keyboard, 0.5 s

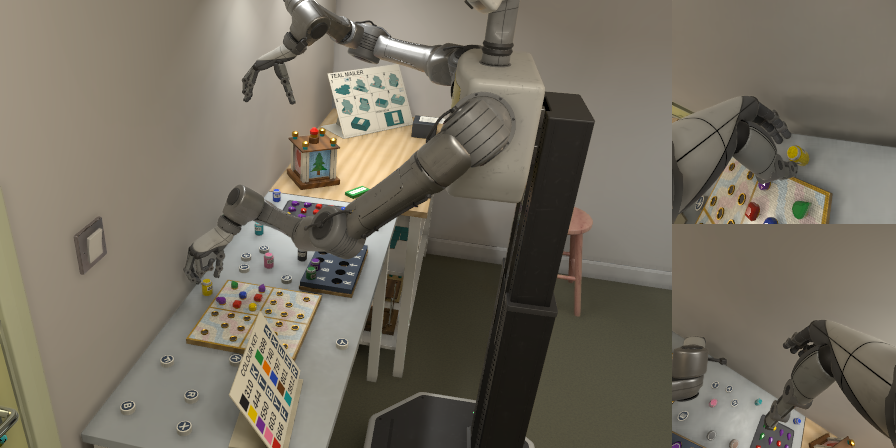R -158 494 1625, 0 100 0, -98 0 18, 104, tips 9 -10 133, 25 112 135, 7 113 135, -11 113 131. L -312 928 1417, 0 100 0, 87 0 49, 38, tips 14 -23 134, 25 -77 135, 7 -78 135, -11 -44 71. Base. Camera 990, 2 47 88, 100 -4 0

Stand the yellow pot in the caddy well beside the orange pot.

L> a1 f24 w1 x13 thumb 2 -7 0 index 0 7 0 middle 0 7 0
